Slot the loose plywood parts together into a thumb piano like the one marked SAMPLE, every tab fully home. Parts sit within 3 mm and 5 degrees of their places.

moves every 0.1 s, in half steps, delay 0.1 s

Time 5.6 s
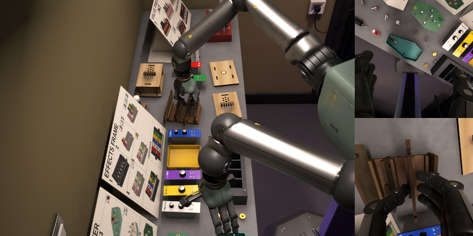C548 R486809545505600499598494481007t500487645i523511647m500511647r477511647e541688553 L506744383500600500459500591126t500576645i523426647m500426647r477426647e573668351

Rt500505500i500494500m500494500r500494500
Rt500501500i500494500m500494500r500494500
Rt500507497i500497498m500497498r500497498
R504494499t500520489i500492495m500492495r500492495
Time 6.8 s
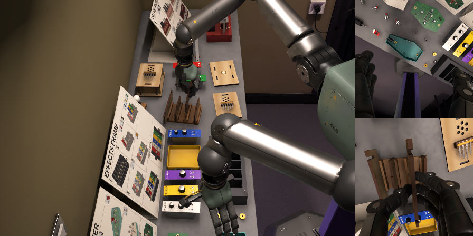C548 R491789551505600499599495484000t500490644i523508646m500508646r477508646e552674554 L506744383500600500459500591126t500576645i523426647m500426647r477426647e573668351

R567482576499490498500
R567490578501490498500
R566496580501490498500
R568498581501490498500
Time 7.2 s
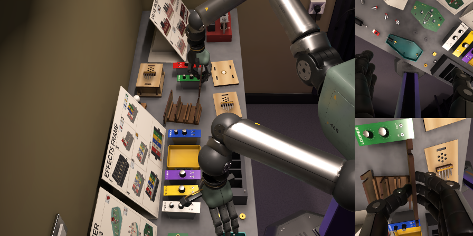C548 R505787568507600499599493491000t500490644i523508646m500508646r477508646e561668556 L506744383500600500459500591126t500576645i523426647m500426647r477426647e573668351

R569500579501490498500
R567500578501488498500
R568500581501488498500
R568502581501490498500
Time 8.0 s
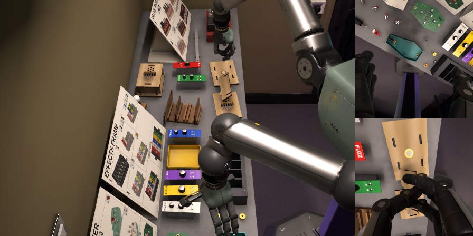C548 R532791603510600500599490507000t500505637i523492639m500512648r477492639e569668559 L506744383500600500459500591126t500576645i523426647m500426647r477426647e573668351

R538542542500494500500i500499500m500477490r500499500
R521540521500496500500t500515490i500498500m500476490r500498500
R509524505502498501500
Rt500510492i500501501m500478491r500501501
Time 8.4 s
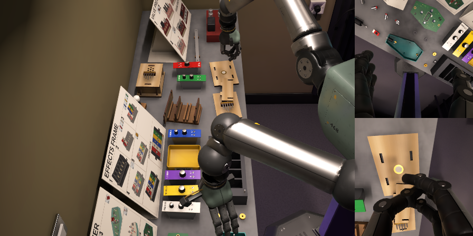C548 R537799609510599501599490511000t500506638i523491639m500513648r477491639e568674561 L506744384500600500459500591126t500576645i523426647m500426647r477426647e573668351

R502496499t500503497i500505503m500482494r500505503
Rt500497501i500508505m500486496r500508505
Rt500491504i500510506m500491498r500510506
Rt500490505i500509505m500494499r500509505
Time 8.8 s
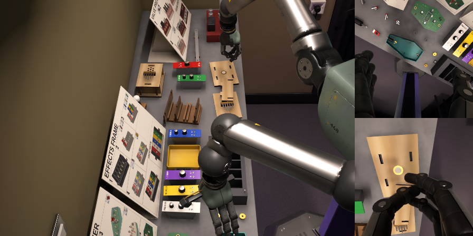C548 R537799609510599501599490511000t500499642i523498644m500511649r477498644e568674561 L506744383500600500459500591126t500576645i523426647m500426647r477426647e573668351

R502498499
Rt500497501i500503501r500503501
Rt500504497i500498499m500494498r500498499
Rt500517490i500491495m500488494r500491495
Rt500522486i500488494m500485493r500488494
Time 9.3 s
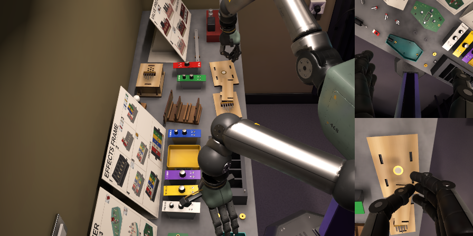C548 R537799609510599501599490511000t500494644i523503646m500508648r477503646e568674561 L506744383500600500459500591126t500576645i523426647m500426647r477426647e573668351

Rt500514491i500494497m500489494r500494497
Rt500507496i500504502m500491497r500504502
Rt500486506i500531511m500509503r500531511
Rt500455511i500566509m500528506r500566509
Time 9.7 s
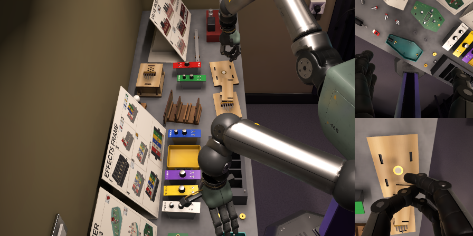C548 R537799609510599501599490511000t500500640i523495642m500510649r477495642e568674561 L506744383500600500459500591126t500576645i523426647m500426647r477426647e573668351

Rt500432506i500586493m500551503r500586493
Rt500438499i500571482m500551498r500571482
Rm500534495
Rt500479493i500517489m500519493r500517489
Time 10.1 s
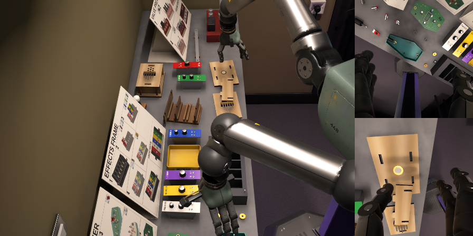C548 R537799609510599501599490511108t500438650i523586642m500563653r477586642e568674561 L506744383500600500459500591126t500576645i523426647m500426647r477426647e573668351

Rt500490496i500511491m500512495r500512491
Ri500509493m500506497r500509493
R501500488499502502500t500501499m500497499r500506495
R499506468497506503500t500506500m500491500
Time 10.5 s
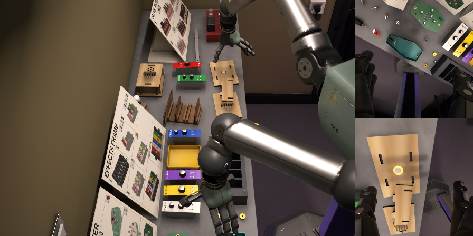C548 R537799609510600501599490511126t500424645i523601630m500576647r477602630e568674561 L506744383500600500459500591126t500576645i523426647m500426647r477426647e573668351

R495514446496510505500t500509500m500490499
R490520426496514507500t500511500m500491499
R489524411495518511500t500510500m500491499
R487526409493520510500t500508499m500491499
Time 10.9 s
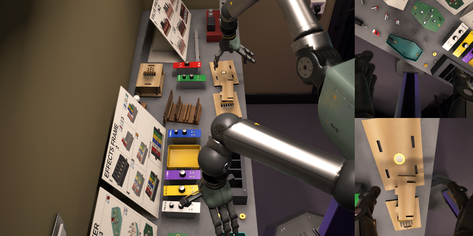C548 R536802598507600498600494504112t500434645i523603629m500563647r477600631e571673562 L506744383500600500459500591126t500576645i523426647m500426647r477426647e573668351

R490522422495516509500t500506499m500490499
R491516439496510507500t500506500m500490500
R496508463497506503500t500507500m500490500
R501504484t500508500m500489496
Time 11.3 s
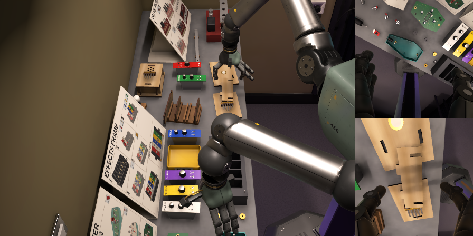C548 R533807582499600494600500492091t500442645i523603629m500551646r477600631e575673563 L506744383500600500459500591126t500576645i523426647m500426647r477426647e573668351

R502500494t500508500m500489491
R502498499t500508499m500495495
Rt500508496m500497494
Rt500509493
